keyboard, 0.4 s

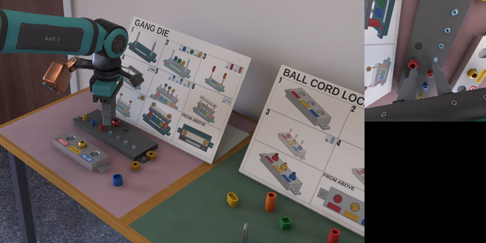R -166 782 1225, -1 100 0, -20 -1 -98, 30. Camera 837, 2 54 84, 100 -3 0

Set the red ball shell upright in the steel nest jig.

> d9 w13
